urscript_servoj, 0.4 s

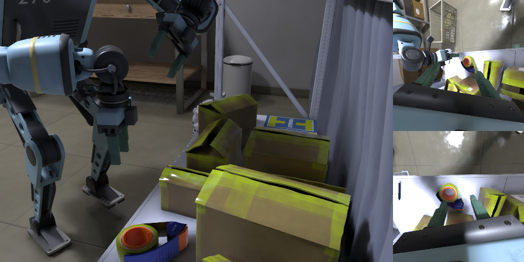R joints 83 22 -70 84 52 -87 21, 519 -109 547, -1 0 -100, -57 82 1, 54. L joints 68 39 -40 114 81 -74 51, 466 89 717, 1 -71 -70, -1 70 -71, 85. Torso joints 260. Base. Camera 1095 -512 899, -59 70 -40, 76 65 0
servoj([1.4572, 0.3859, -1.2238, 1.4743, 0.9026, -1.5240, 0.3700]) # right
rq_move(130) # right
servoj([1.1818, 0.6728, -0.6896, 1.9943, 1.4052, -1.2903, 0.8820]) # left
rq_move(58) # left
set_torso([0.260])
set_base([0.000, 0.000, 0.0000])

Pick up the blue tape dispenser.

set_base([0.028, -0.063, 0.0710])
